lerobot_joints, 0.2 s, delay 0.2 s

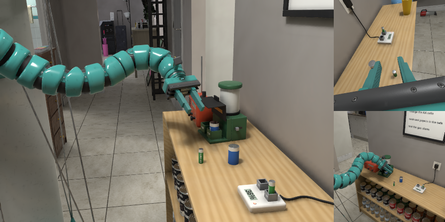R joints -96 15 23 15 -28 -36 -105, 569 254 175, 77 -35 -54, -41 -91 0, 38. Torso joints 655. Camera 1092 -517 464, -61 74 -30, 78 63 -3
{"j1.pos": -96.0, "j2.pos": 14.7, "j3.pos": 22.9, "j4.pos": 15.4, "j5.pos": -27.9, "j6.pos": -36.1, "j7.pos": -104.5, "grip.pos": 34, "t1.pos": 655.0}

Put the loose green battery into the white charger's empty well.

{"j1.pos": -97.6, "j2.pos": 14.7, "j3.pos": 24.1, "j4.pos": 15.2, "j5.pos": -26.4, "j6.pos": -36.2, "j7.pos": -104.6, "grip.pos": 34, "t1.pos": 620.6}
